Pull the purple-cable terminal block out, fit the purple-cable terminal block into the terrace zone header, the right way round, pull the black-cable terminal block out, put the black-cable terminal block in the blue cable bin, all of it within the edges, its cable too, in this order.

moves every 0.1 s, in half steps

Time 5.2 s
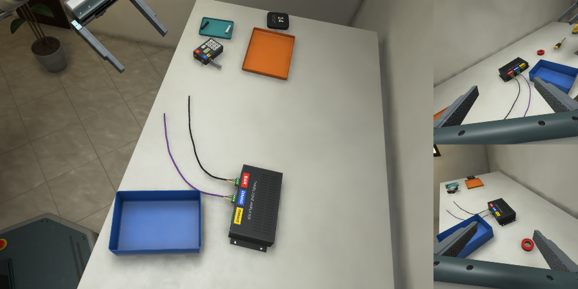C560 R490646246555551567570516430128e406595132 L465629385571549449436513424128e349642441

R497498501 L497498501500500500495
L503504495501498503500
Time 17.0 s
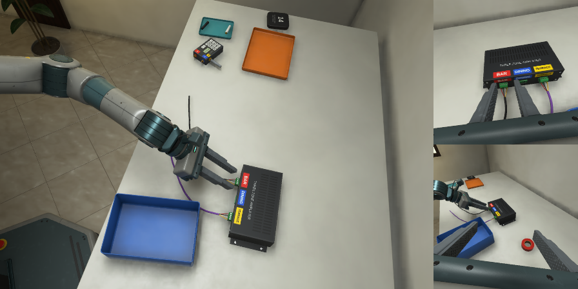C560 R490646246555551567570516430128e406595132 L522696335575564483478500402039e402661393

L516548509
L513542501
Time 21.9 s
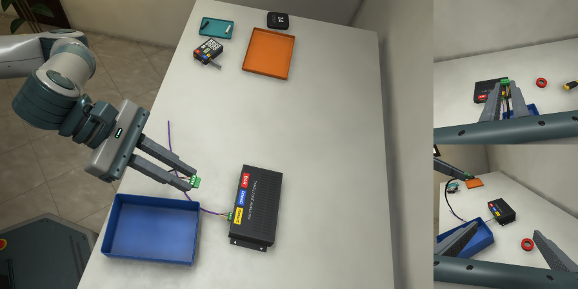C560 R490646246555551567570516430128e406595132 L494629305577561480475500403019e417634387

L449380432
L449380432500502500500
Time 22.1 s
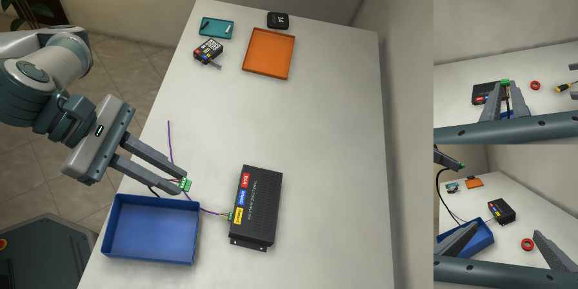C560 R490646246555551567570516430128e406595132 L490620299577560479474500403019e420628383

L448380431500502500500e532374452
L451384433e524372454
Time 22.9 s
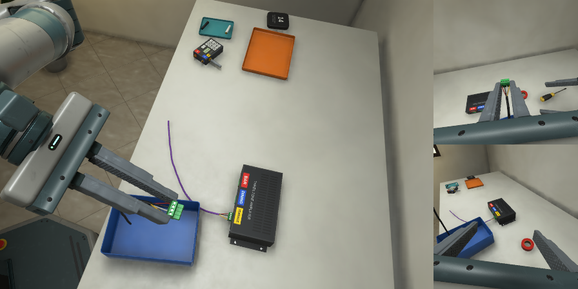C560 R490646246555551567570516430128e406595132 L492600281576561478473500404019e426599370

L601570493
L583586504
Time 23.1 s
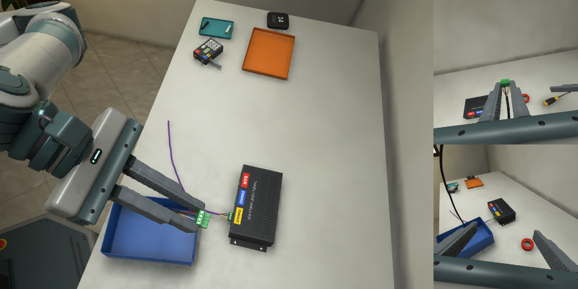C560 R490646246555551567570516430128e406595132 L501606280576561478473500404019e427602368

L554604519
L527616534
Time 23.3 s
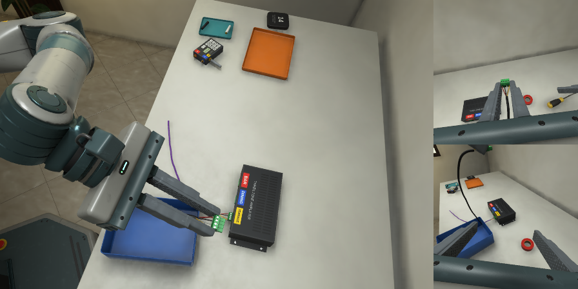C560 R490646246555551567570516430128e406595132 L506614282577560478473500404019e427608368

L505628540
L490634541502500501500
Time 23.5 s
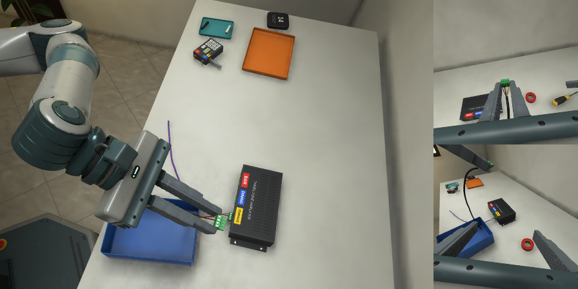C560 R490646246555551567570516430128e406595132 L506625285577560478473500404019e426616372

L478636534501500503500
R497498501 L471636527501500505500
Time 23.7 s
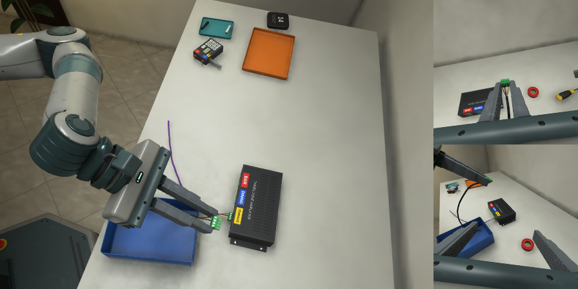C560 R490646246555551567570516430128e406595132 L505636288577561478473500404019e424623376

L465638521501500505500
L461638517501500505500
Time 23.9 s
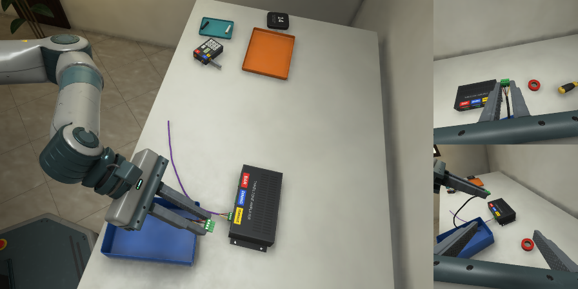C560 R490646246555551567570516430128e406595132 L502648290576562479473500404019e422631378

L459638516501500505500
L457636515501500505500
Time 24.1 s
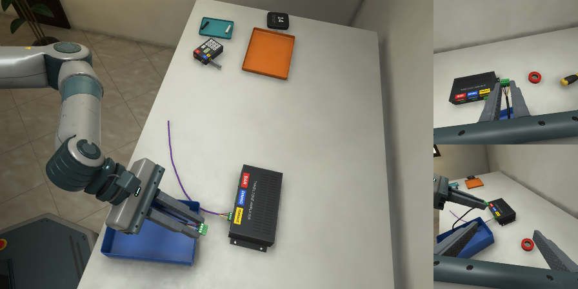C560 R490646246555551567570516430128e406595132 L499659291575563479473500404019e419639380

L459628516501500505500
L463616513501500505500e466566515
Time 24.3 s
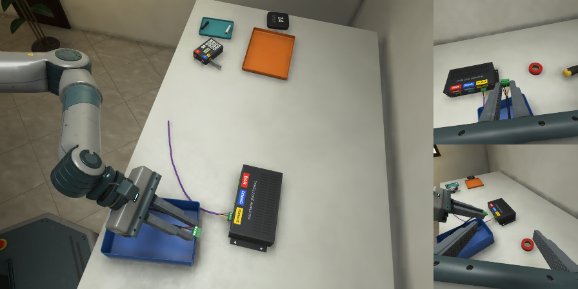C560 R490646246555551567570516430128e406595132 L496670292574564479473500404019e416646382

L469590510
L477564508
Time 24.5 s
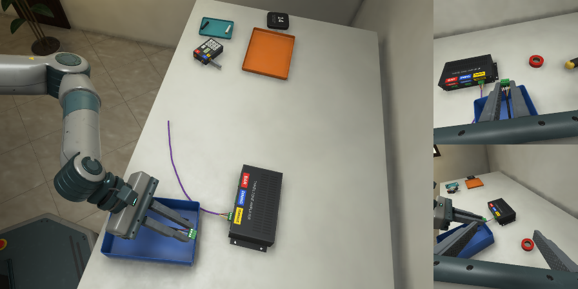C560 R490646246555551567570516430128e406595132 L493678293573565479473500404019e413651383

L486536504501500503500
hold
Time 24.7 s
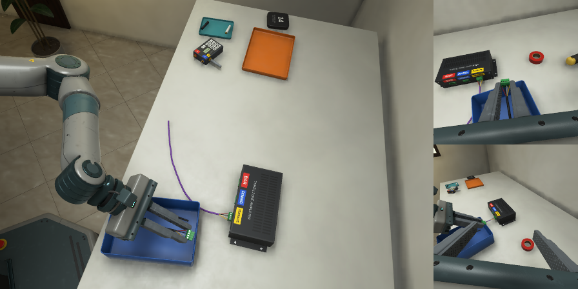C560 R490646246555551567570516430128e406595132 L493681293573566479473500404019e411653384

L496504502
hold
hold
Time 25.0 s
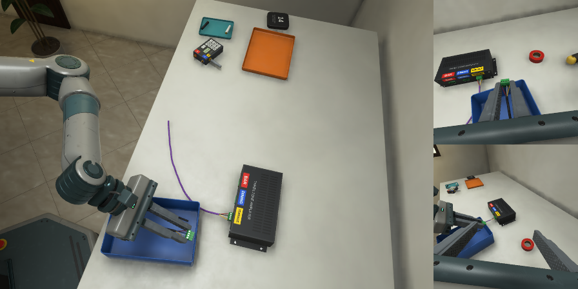C560 R490646246555551567570516430128e406595132 L492681293572566480473500404019e411653384

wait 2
L497508501501500503500
L496520500502500508500
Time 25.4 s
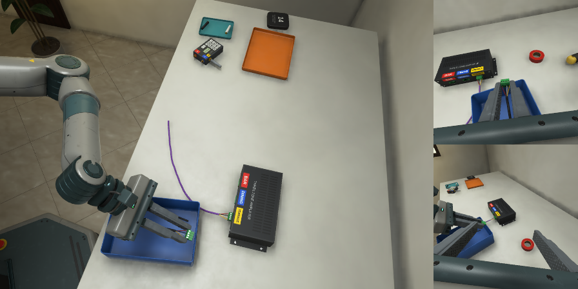C560 R490646246555551567570516430128e406595132 L492681293572566480473500404019e411653384

L492542498504500516500
L489560496506500522500
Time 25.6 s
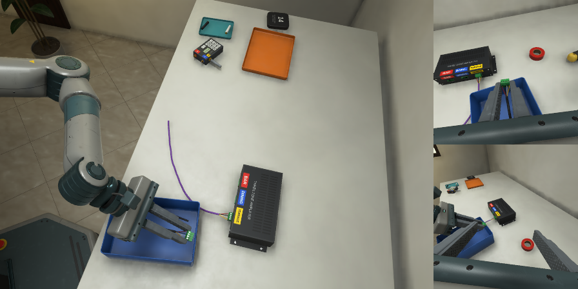C560 R490646246555551567570516430128e406595132 L492684293570569480473500404019e412653383

L487574495507500527500
L486578492509500528500
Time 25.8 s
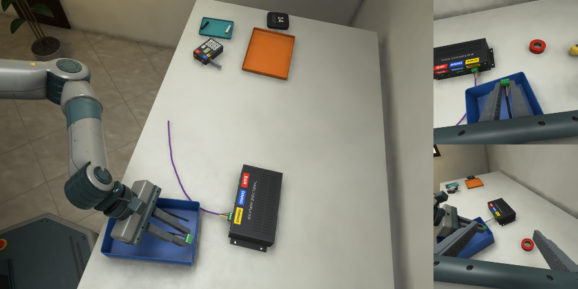C560 R490646246555551567570516430128e406595132 L491690292565574482473500404019e412654381

L489572496507500525500
L490562497504500516500
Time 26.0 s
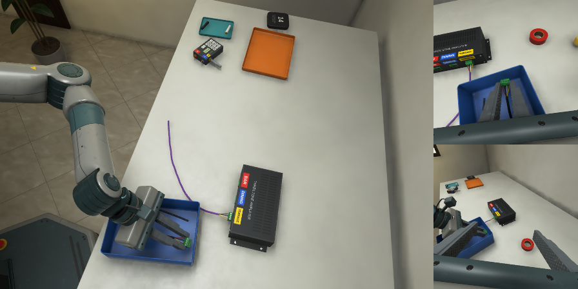C560 R490646246555551567570516430128e406595132 L491697292559579484473500404019e413655378

L493550500
L495538501
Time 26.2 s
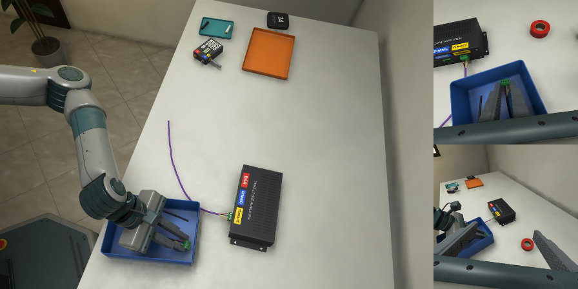C560 R490646246555551567570516430128e406595132 L490701292556582484473500404019e413656377

L496524502
L499510502500502500500
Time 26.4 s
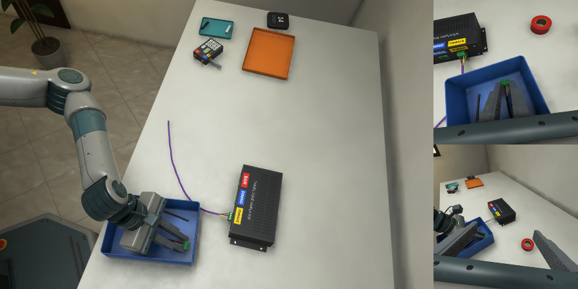C560 R490646246555551567570516430128e406595132 L490704292556582484473500404019e412658377

hold
hold
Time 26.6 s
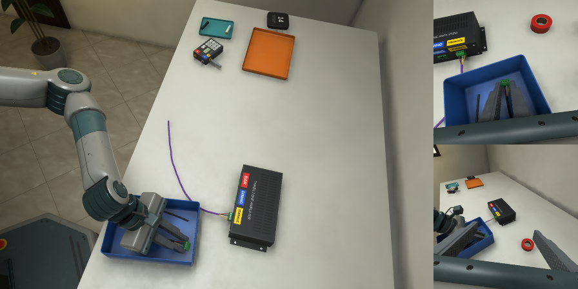C560 R490646246555551567570516430128e406595132 L490705292555582484472500404019e412658377

L497498501
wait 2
L497498501500500500515
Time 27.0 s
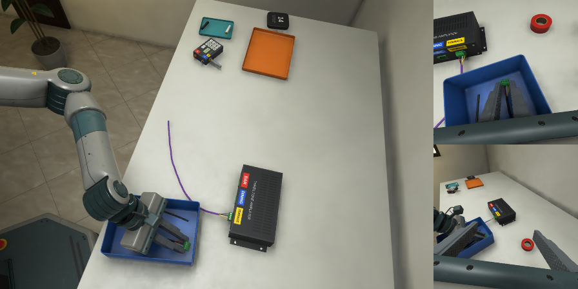C560 R490646246555551567570516430128e406595132 L490705292555582484472500404019e412658377

hold
hold
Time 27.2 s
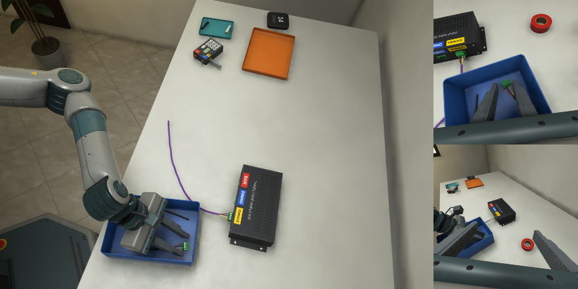C560 R490646246555551567570516430128e406595132 L490705292555582484472500404034e412658377

hold
hold
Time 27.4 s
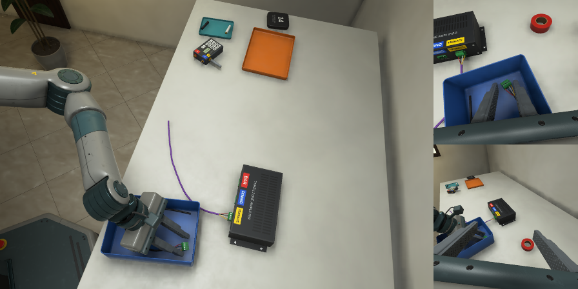C560 R490646246555551567570516430128e406595132 L490705292555582484472500404034e412658377

L497488501
L495476501
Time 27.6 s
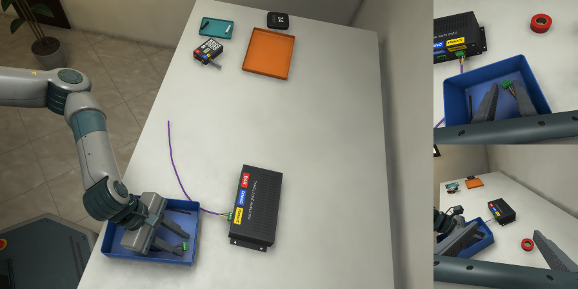C560 R490646246555551567570516430128e406595132 L490705292555582484472500404034e412658377

L492450502e514472504
L486426504e517458510
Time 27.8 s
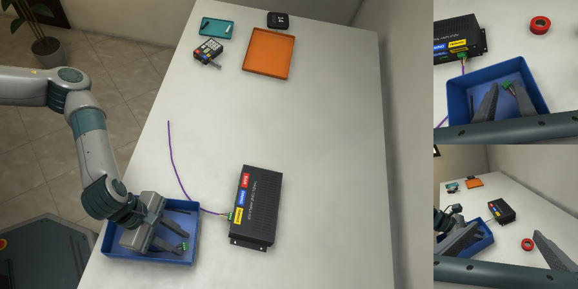C560 R490646246555551567570516430128e406595132 L490702292555582484472500404034e413656377

L483398506499500497500
L478378506499500495500
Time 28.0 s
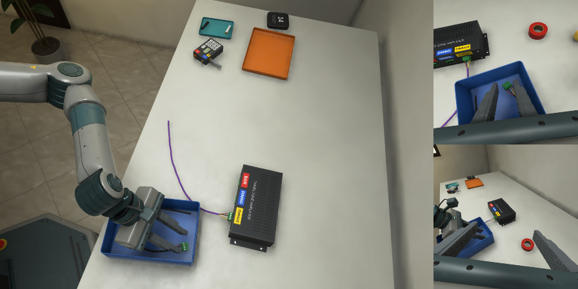C560 R490646246555551567570516430128e406595132 L489695292556582484472500404034e414652379

L475366507495500488500
L473360507495500481500
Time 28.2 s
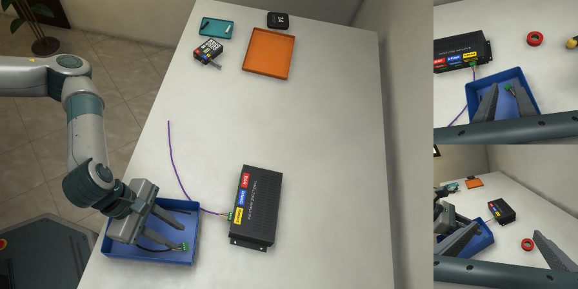C560 R490646246555551567570516430128e406595132 L487684293558580483472500404034e415648381

L472366509494500478500
L473374507495498476500
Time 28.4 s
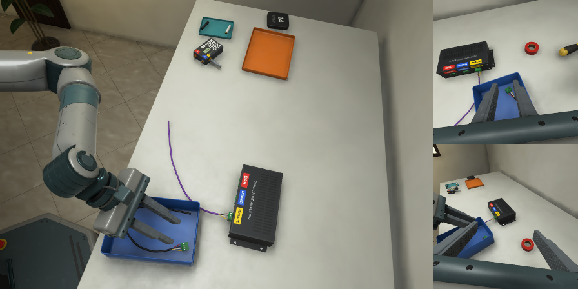C560 R490646246555551567570516430128e406595132 L485673293562576482472500404034e416644383

L478396506496498479500
L482420503496500484500
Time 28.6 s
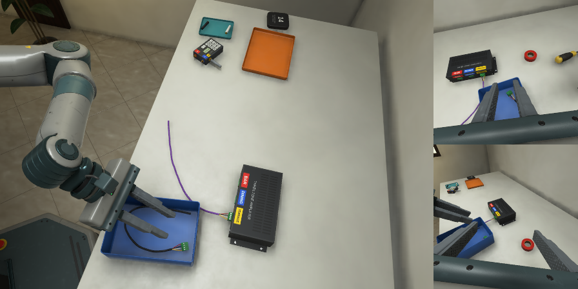C560 R490646246555551567570516430128e406595132 L483663294567572481473500404034e416641385

L489450503
L494474503499500495500
